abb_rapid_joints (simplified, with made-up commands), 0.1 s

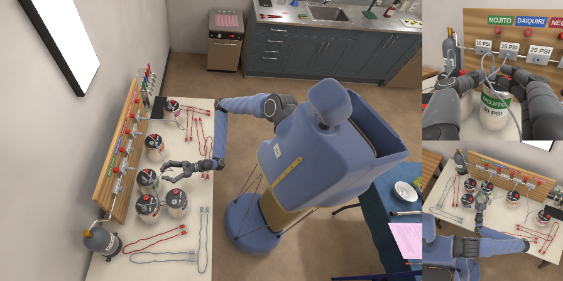R joints 17 50 -74 122 73 -24 106, 689 -267 259, 100 -5 2, -5 -100 5, 28, tips 0 -26 177, 15 25 178, -15 24 178. Torso joints 817. Base. Camera 657 349 1460, -21 -53 -82, -95 29 6
MoveAbsJ [16.7,50.3,-73.6,122.4,73.4,-24.0,106.1], v10, fine, tool0;
g_MoveTo 27.9;
Set_thumb [0.0,-26.1,176.7];
Set_index [15.2,24.5,177.9];
Set_middle [-15.2,24.2,177.6];
Set_torso [816.7];
Set_base [0.0,0.0,0.0];

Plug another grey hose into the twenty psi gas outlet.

MoveAbsJ [14.8,56.0,-75.7,124.3,68.5,-15.6,104.8], v300, fine, tool0;
g_MoveTo 28.1;
Set_thumb [0.0,-26.0,177.0];
Set_index [15.2,24.9,178.1];
Set_middle [-15.2,24.8,178.4];
Set_torso [818.0];
Set_base [-0.1,0.1,0.0];
